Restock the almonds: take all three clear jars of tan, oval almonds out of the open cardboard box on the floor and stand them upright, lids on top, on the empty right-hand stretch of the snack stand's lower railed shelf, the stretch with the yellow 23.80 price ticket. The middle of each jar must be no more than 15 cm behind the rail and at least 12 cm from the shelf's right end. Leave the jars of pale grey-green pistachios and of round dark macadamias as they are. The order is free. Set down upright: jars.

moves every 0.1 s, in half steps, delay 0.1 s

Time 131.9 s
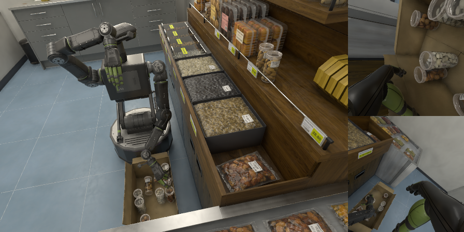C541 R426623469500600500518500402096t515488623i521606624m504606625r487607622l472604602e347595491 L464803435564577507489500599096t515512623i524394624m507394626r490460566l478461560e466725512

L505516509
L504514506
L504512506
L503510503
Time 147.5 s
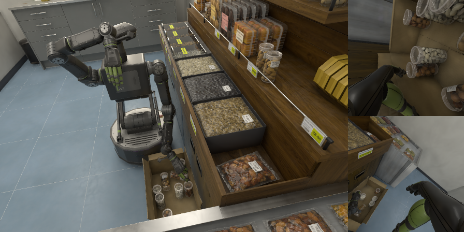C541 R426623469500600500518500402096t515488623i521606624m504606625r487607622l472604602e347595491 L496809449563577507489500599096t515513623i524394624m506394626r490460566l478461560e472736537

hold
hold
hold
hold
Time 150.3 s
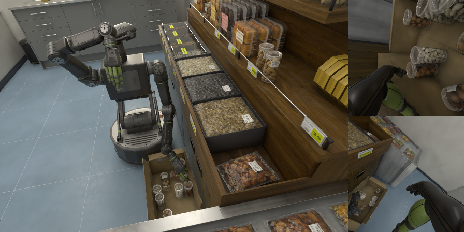C541 R426623469500600500518500402096t515488623i521606624m504606625r487607622l472604602e347595491 L496809449563577507489500599096t515513623i524394624m506394626r490460566l478461560e472736537

hold
hold
hold
L498498499t500496502i500502501m500501500
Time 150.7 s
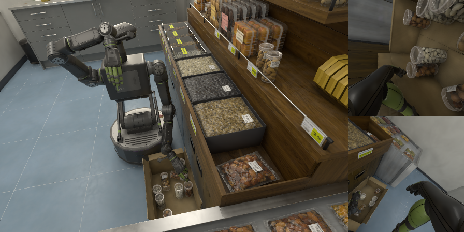C541 R426623469500600500518500402096t515488623i521606624m504606625r487607622l472604602e347595491 L496809449563577507489500599096t515513623i524394624m506394626r490460566l478461560e472736537

L493496491502506501500t500485502i500515502m500511500
L482492480506514500500i500511501
L473490472510520502500i500511500m500511500
L463490468512526503500t500499499i500501499m500504499
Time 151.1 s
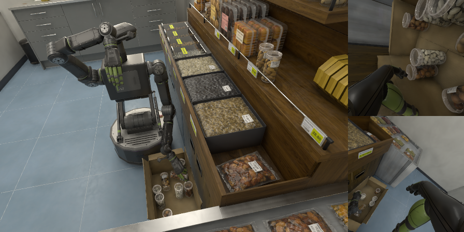C541 R426623469500600500518500402096t515488623i521606624m504606625r487607622l472604602e347595491 L494808446563577505495497600078t515499625i523407626m506404626r490460566l478461560e472735535

L463492470512530503500i500499500m500499500
L464494472512530503500t500493500i500502500m500503500r500500499l500500499
L464496477512530503500t500499500i500499500m500501500r500500499l501500500
L464496481514530503500t500493500i500504500m500505499l500500499
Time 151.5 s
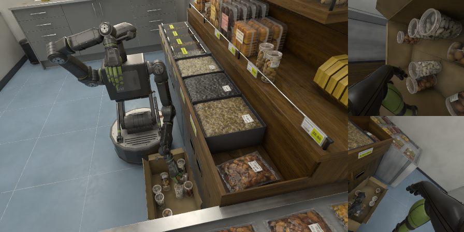C541 R426623469500600500518500402096t515488623i521606624m504606625r487607622l472604602e347595491 L487807440563578499515489598075t515497624i524407626m506406625r490460566l478461560e473734532

L466496484514530503500t500503500i500501500m500501500r500500501l500500501
L466498484512530503500
L467498486512528503500
L468496489514528503500t500501500
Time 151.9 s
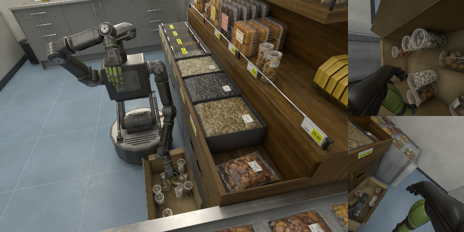C541 R426623469500600500518500402096t515488623i521606624m504606625r487607622l472604602e347595491 L479807435561579492537481591071t515496625i523410626m506409625r490460566l478461560e475733528

L470496490514530503500
L471496492512530503500
L473496493512530503500
L472496495514530503500
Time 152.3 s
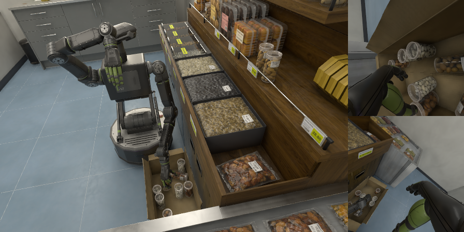C541 R426623469500600500518500402096t515488623i521606624m504606625r487607622l472604602e347595491 L471806433557581486557473578072t515497625i523410626m506409625r490460566l478461560e477731524

L474494496514528503500
L475492498512528503500
L478492500512530503500
L480492501514530503500
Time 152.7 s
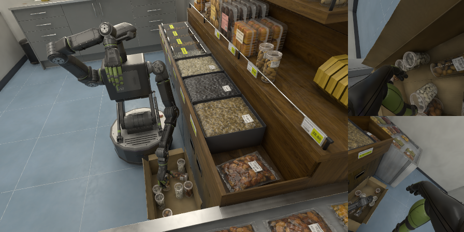C541 R426623469500600500518500402096t515488623i521606624m504606625r487607622l472604602e347595491 L465805432552583481574467558072t515497625i523410626m506409625r490460566l478461560e480727519

L482490501514530503500
L483488500512530503500
L487488501514530503500
L490484498514528503500
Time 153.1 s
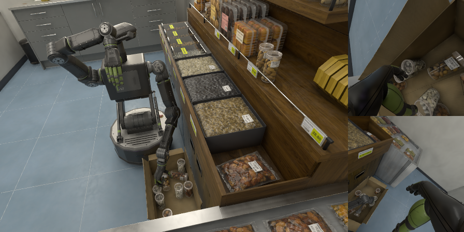C541 R426623469500600500518500402096t515488623i521606624m504606625r487607622l472604602e347595491 L461804432546586478586463536072t515497625i523410626m506409625r490460566l478461560e481724514

L493486497510522502500
L494488498506516502500e507488483
L499492497504508502500
L501496498
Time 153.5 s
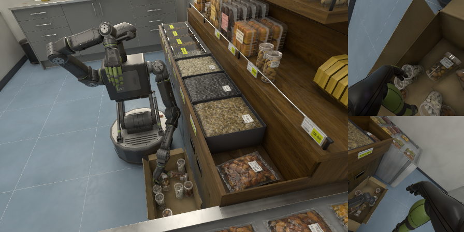C541 R426623469500600500518500402096t515488623i521606624m504606625r487607622l472604602e347595491 L459801431542588477591462520072t515497625i523410626m506409625r490460566l478461560e482721511

hold
hold
hold
hold
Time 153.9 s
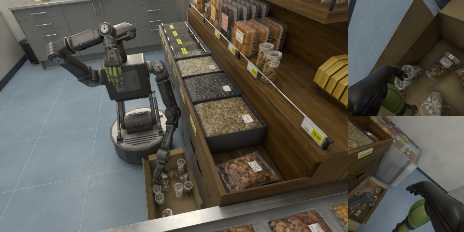C541 R426623469500600500518500402096t515488623i521606624m504606625r487607622l472604602e347595491 L459801431541588477591462519072t515497625i523410626m506409625r490460566l478461560e482721510

hold
hold
hold
hold
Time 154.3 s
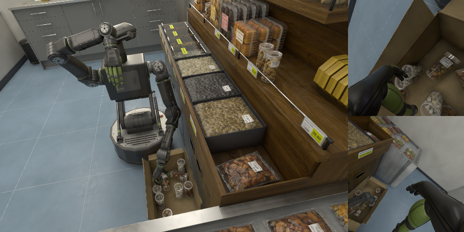C541 R426623469500600500518500402096t515488623i521606624m504606625r487607622l472604602e347595491 L459801431541588477591462519072t515497625i523410626m506409625r490460566l478461560e482721510

hold
hold
hold
hold
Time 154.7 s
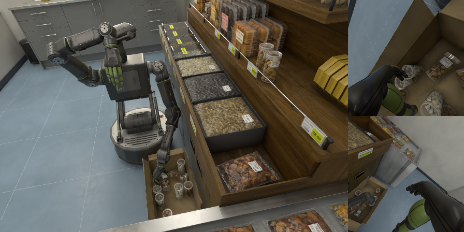C541 R426623469500600500518500402096t515488623i521606624m504606625r487607622l472604602e347595491 L459801431541588477591462519072t515497625i523410626m506409625r490460566l478461560e482721510

hold
hold
hold
hold
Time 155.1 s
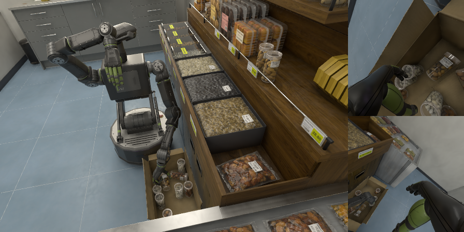C541 R426623469500600500518500402096t515488623i521606624m504606625r487607622l472604602e347595491 L459801431541588477591462519072t515497625i523410626m506409625r490460566l478461560e482721510

hold
hold
hold
hold
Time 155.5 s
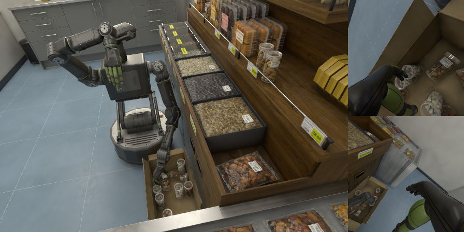C541 R426623469500600500518500402096t515488623i521606624m504606625r487607622l472604602e347595491 L459801431541588477591462519072t515497625i523410626m506409625r490460566l478461560e482721510

hold
hold
hold
hold
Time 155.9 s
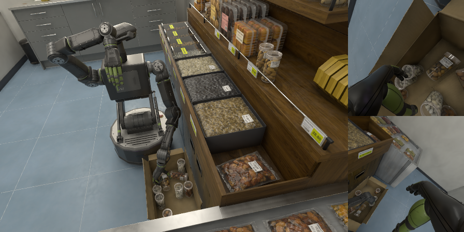C541 R426623469500600500518500402096t515488623i521606624m504606625r487607622l472604602e347595491 L459801431541588477591462519072t515497625i523410626m506409625r490460566l478461560e482721510

hold
hold
hold
hold
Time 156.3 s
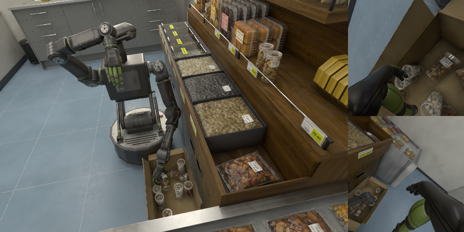C541 R426623469500600500518500402096t515488623i521606624m504606625r487607622l472604602e347595491 L459801431541588477591462519072t515497625i523410626m506409625r490460566l478461560e482721510

hold
hold
hold
hold
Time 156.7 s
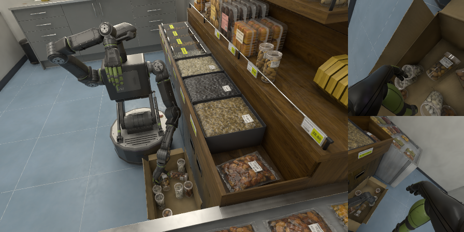C541 R426623469500600500518500402096t515488623i521606624m504606625r487607622l472604602e347595491 L459801431541588477591462519072t515497625i523410626m506409625r490460566l478461560e482721510

hold
hold
L498506510t500502500i500498500m500498500
L495516522
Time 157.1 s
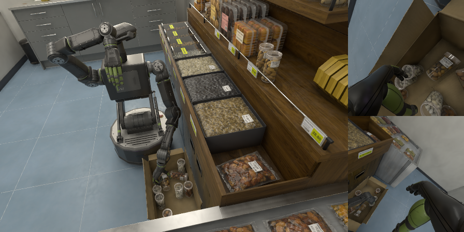C541 R426623469500600500518500402096t515488623i521606624m504606625r487607622l472604602e347595491 L459801431541588477591462519072t515497625i523410626m506409625r490460566l478461560e482721510

L492526531i500498500
L489532539
L488538545503502499500
L487542549
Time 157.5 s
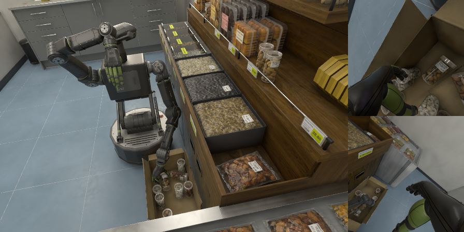C541 R426623469500600500518500402096t515488623i521606624m504606625r487607622l472604602e347595491 L457807438541588477591463519076t515499625i524408626m506407625r490460566l478461560e482724515

L485542548502500501500
L487542549
L487544549
L488544545
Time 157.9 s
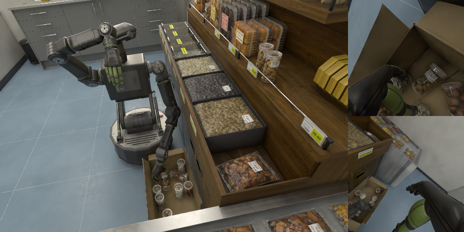C541 R426623469500600500518500402096t515488623i521606624m504606625r487607622l472604602e347595491 L454816448541589479591462518076t515499625i524408626m506407625r490460566l478461560e481728521

L492546542
L493546538
L495540528
L495536522
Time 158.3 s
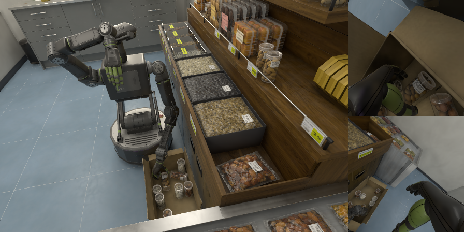C541 R426623469500600500518500402096t515488623i521606624m504606625r487607622l472604602e347595491 L452827457541589479591462518076t515499625i524408626m506407625r490460566l478461560e478731526

L498532516
L499528513502502501500
L503522510
L501518509500500500500
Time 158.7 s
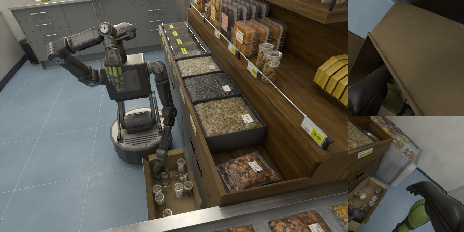C541 R426623469500600500518500402096t515488623i521606624m504606625r487607622l472604602e347595491 L452834461541589479591462518076t515499625i524407626m506407625r490460566l478461560e474732525

L500516506
L500514506
L500510504
L501508503
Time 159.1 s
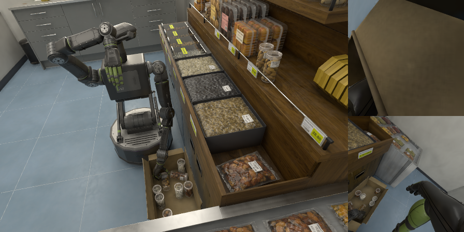C541 R426623469500600500518500402096t515488623i521606624m504606625r487607622l472604602e347595491 L451838463541589479591462518076t515499625i524407626m506407625r490460566l478461560e470731523

L498508504
L498506504
hold
L500500500
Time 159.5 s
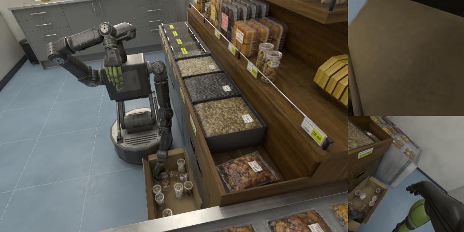C541 R426623469500600500518500402096t515488623i521606624m504606625r487607622l472604602e347595491 L452840464541589479591462518076t515499625i524407626m506407625r490460566l478461560e468731522

hold
hold
hold
hold
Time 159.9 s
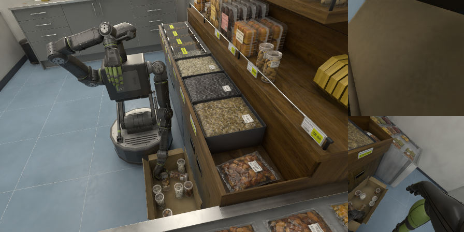C541 R426623469500600500518500402096t515488623i521606624m504606625r487607622l472604602e347595491 L452841464541589479591462518076t515499625i524407626m506407625r490460566l478461560e468731522

hold
hold
hold
hold
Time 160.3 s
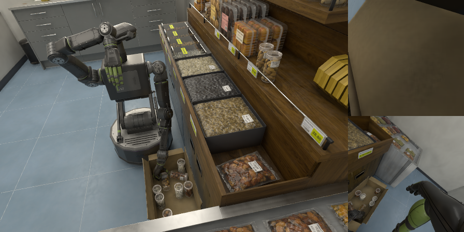C541 R426623469500600500518500402096t515488623i521606624m504606625r487607622l472604602e347595491 L452841464541589479591462518076t515499625i524407626m506407625r490460566l478461560e468731522

hold
hold
hold
Lt500495500i500505500m500506500
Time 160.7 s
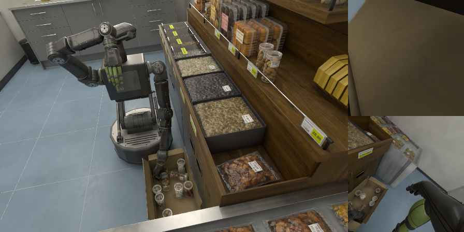C541 R426623469500600500518500402096t515488623i521606624m504606625r487607622l472604602e347595491 L452841464541589479591462518076t515499625i524407626m506407625r490460566l478461560e468731522

Lt500489500i500511500m500512500
Lt500489500i500511500m500512500
Lt500490500i500511500m500512500
Lt500501500i500503500m500501500l501500499
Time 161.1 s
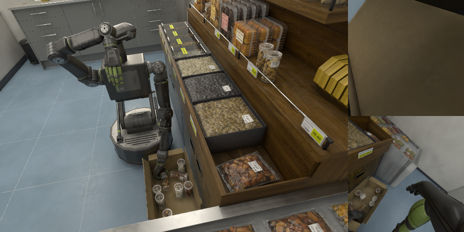C541 R426623469500600500518500402096t515488623i521606624m504606625r487607622l472604602e347595491 L452841464541589479591462518056t515489625i524418626m506419625r490460566l478461560e468731522

Lt501492499i500503499m500502499r500500498
Lt502480498i499508499m500506498r500500497l501500497
Lt502472495i499512498m500511497r500500497
Lr500500497l501500497
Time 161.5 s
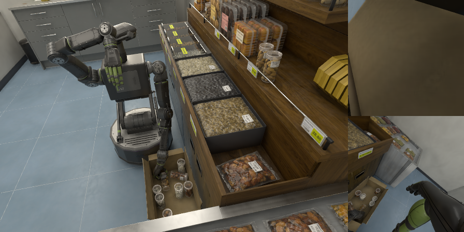C541 R426623469500600500518500402096t515488623i521606624m504606625r487607622l472604602e347595491 L452841464541589479591462518051t515487624i524419625m506422625r490460564l479461558e468731522

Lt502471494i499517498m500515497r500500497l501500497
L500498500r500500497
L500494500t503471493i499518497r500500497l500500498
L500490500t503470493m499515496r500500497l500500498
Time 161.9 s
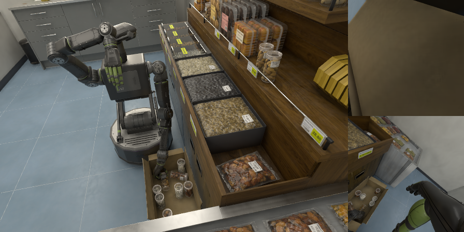C541 R426623469500600500518500402096t515488623i521606624m504606625r487607622l472604602e347595491 L452840464541589479591462518050t514486624i524420625m507423625r490460560l479461555e468731522

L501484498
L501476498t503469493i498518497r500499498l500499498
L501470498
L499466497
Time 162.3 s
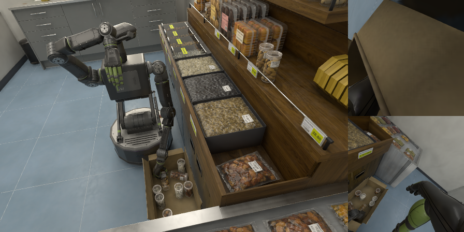C541 R426623469500600500518500402096t515488623i521606624m504606625r487607622l472604602e347595491 L451836464541589479591462518049t515486624i524420625m506423625r490460558l479460552e472732525

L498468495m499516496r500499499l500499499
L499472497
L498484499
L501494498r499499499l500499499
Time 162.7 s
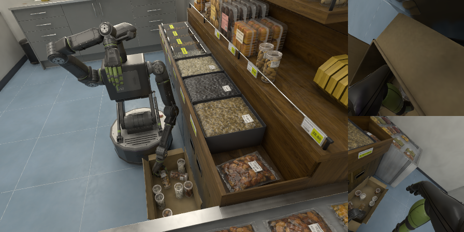C541 R426623469500600500518500402096t515488623i521606624m504606625r487607622l472604602e347595491 L451830463541589479591462518049t515486624i524420625m506424626r490459557l478459551e478733529

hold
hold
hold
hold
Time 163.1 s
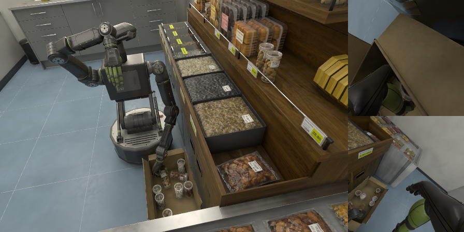C541 R426623469500600500518500402096t515488623i521606624m504606625r487607622l472604602e347595491 L451830463541589479591463518049t515486624i524420625m506424626r490458556l478458551e478733529

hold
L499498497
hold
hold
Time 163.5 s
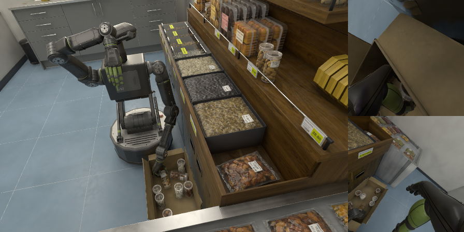C541 R426623469500600500518500402096t515488623i521606624m504606625r487607622l472604602e347595491 L451830463541589479591463518049t515486624i524420625m506424626r490458556l478458551e478732529

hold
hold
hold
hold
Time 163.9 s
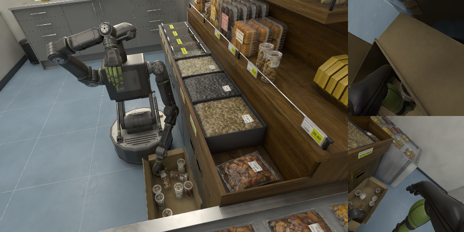C541 R426623469500600500518500402096t515488623i521606624m504606625r487607622l472604602e347595491 L451830463541589479591463518049t515486624i524420625m506424626r490458556l478458551e478732529

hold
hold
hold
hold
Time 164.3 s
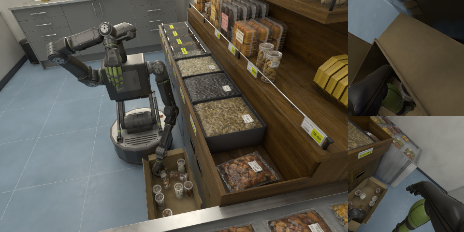C541 R426623469500600500518500402096t515488623i521606624m504606625r487607622l472604602e347595491 L451830463541589479591463518049t515486624i524420625m506424626r490458556l478458551e478732529

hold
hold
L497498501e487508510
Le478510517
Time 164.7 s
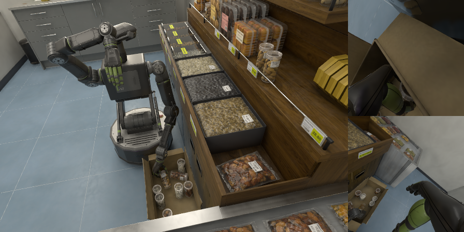C541 R426623469500600500518500402096t515488623i521606624m504606625r487607622l472604602e347595491 L451830463541589479591462518049t515486624i524420625m506424626r490458556l478458551e478732529

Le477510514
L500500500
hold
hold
